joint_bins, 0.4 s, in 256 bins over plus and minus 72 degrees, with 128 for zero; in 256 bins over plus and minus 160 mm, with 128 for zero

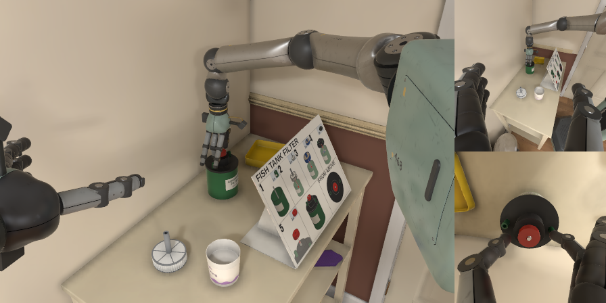R joints 63 68 -74 52 -77 -2 1, 469 -656 991, -1 0 -100, 33 95 -1, 58, tips 0 -39 145, 23 97 134, 0 37 146, -23 97 134. L joints 89 46 -66 82 -61 56 141, 580 85 1434, -15 -95 -29, -98 18 -7, 126, tips 0 76 145, 23 -74 147, 0 -74 147, -23 -74 147. Torso joints 920. Base. Camera 364 466 1713, 6 -84 -54, -100 -5 -3

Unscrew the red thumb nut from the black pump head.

124 128 135 127 126 125 208 120 128 128 128 128 131 126 128 128 128 128 131 126 128 128 128 128 128 128 128 255 128 128 128 128 128 128 128 128 128 128 128 128 128 128 128 128
